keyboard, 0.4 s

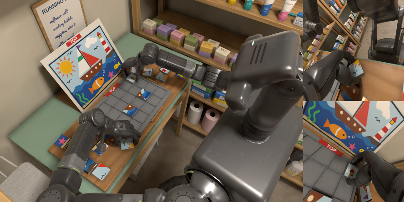R -99 863 795, 0 100 0, -84 0 54, 53, tips 14 12 124, 23 80 125, 6 79 126, -10 43 56, -22 42 51. L -97 876 434, 0 100 0, -98 0 -21, 50, tips 15 -14 125, 24 -78 126, 7 -79 126, -10 -40 66, -21 -39 59. Base. Camera 911, 1 80 60, 100 -1 0

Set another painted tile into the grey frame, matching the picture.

R> d6 r13 w5 e5 z7 thumb 1 -2 0 index 0 2 0 middle 0 4 0 ring 0 -2 6 little 0 -3 6 L> a1 r21 w1 q2 x16 thumb 1 -13 -2 index -1 1 -1 middle -1 6 -2 ring 0 0 -3 little 1 0 -3
